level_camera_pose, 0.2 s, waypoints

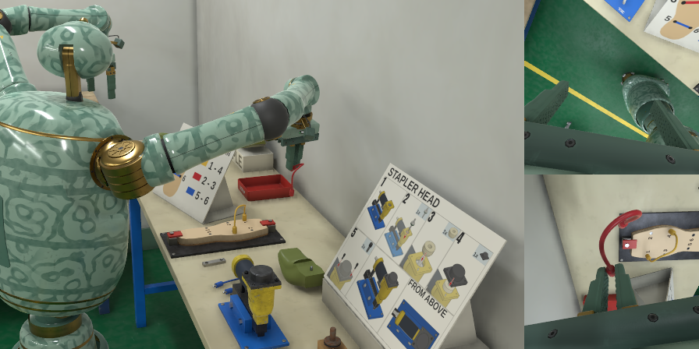R 89 646 1829, -8 99 15, -86 1 -50, 11. L -478 529 2143, 0 100 0, 66 0 -75, 110. Base. Camera 861, 0 35 94, 100 -1 0
R522661707492599515414501450011 L380632786500600500566500425110 B500500500

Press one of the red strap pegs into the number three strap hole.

R512660709501600500424501435000
